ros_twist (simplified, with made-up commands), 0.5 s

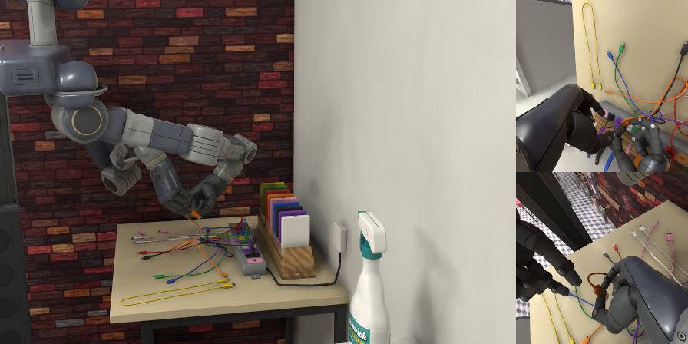R 392 -19 128, -36 -68 -64, -63 68 -38, 5, tips 18 33 106, 18 60 108, 6 45 62, -10 43 56, -22 42 51. L 363 -45 181, 77 22 -60, 27 74 62, 17, tips 15 -24 124, 16 -69 125, 6 -44 74, -10 -41 66, -21 -39 59. Base. Camera -71 -1752 739, 34 91 -26, 94 -35 -1

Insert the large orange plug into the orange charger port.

right_twist: {linear: {x: -0.001, y: 0.000, z: -0.001}, angular: {x: 0.00, y: 0.00, z: 0.00}}
right_gripper: {position: 0.000}
right_thumb: {thumb_x: 0.000, thumb_y: 0.000, thumb_z: 0.000}
right_index: {index_x: 0.000, index_y: 0.000, index_z: 0.000}
right_middle: {middle_x: 0.000, middle_y: 0.000, middle_z: 0.000}
right_ring: {ring_x: 0.000, ring_y: 0.000, ring_z: 0.000}
right_little: {little_x: 0.000, little_y: 0.000, little_z: 0.000}
left_twist: {linear: {x: 0.032, y: 0.025, z: -0.023}, angular: {x: -0.33, y: 0.07, z: 0.00}}
left_gripper: {position: 0.017}
left_thumb: {thumb_x: 0.000, thumb_y: 0.000, thumb_z: 0.000}
left_index: {index_x: 0.000, index_y: 0.000, index_z: 0.000}
left_middle: {middle_x: 0.000, middle_y: 0.000, middle_z: 0.000}
left_ring: {ring_x: 0.000, ring_y: 0.000, ring_z: 0.000}
left_little: {little_x: 0.000, little_y: 0.000, little_z: 0.000}
cmd_vel: {linear: {x: 0.000, y: 0.000}, angular: {z: 0.000}}
